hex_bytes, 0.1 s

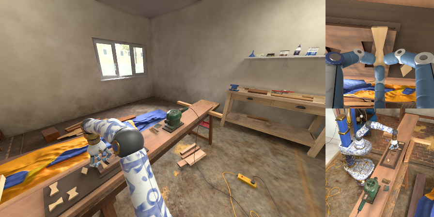R -367 545 468, 0 100 0, -93 0 -38, 16, tips 0 -17 133, 14 8 133, -13 8 132. Base. Head -49 23. Camera 685, 0 39 92, 100 0 0

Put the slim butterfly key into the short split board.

78A7F08147F37F980CFE3800800800800800800800800800800800800800800
